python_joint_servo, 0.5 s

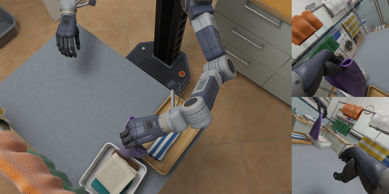R joints 65 63 -82 120 54 -43 23, 491 -92 192, 35 38 -86, 74 45 50, 50, tips 15 15 124, 21 80 125, 4 80 125, -12 80 122, -28 82 109. L joints 49 84 -43 53 94 -80 -43, 640 343 306, 26 -23 -94, -70 62 -34, 1, tips 15 -46 124, 20 -61 128, 4 -64 126, -13 -68 122, -28 -75 109. Torso joints 542. Base. Camera 766 494 1099, -30 -23 -93, -61 79 0
right.servo_j([1.138, 1.104, -1.437, 2.102, 0.939, -0.753, 0.408])
right.gripper.move(0.050)
right.move_thumb(0.015, 0.015, 0.124)
right.move_index(0.021, 0.080, 0.125)
right.move_middle(0.004, 0.080, 0.125)
right.move_ring(-0.012, 0.080, 0.122)
right.move_little(-0.028, 0.082, 0.109)
left.servo_j([0.857, 1.465, -0.743, 0.924, 1.634, -1.402, -0.746])
left.gripper.move(0.001)
left.move_thumb(0.015, -0.046, 0.124)
left.move_index(0.020, -0.061, 0.128)
left.move_middle(0.004, -0.064, 0.126)
left.move_ring(-0.013, -0.068, 0.122)
left.move_little(-0.028, -0.075, 0.109)
torso.move(0.542)
base.move(0.000, 0.000, 0.000)

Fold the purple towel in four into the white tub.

right.move_thumb(0.015, 0.014, 0.124)
right.move_middle(0.004, 0.080, 0.126)
left.servo_j([0.810, 1.433, -0.755, 0.870, 1.572, -1.292, -0.747])
left.gripper.move(0.000)
left.move_thumb(0.019, -0.081, 0.105)
left.move_index(0.019, -0.032, 0.116)
left.move_middle(0.004, -0.061, 0.126)
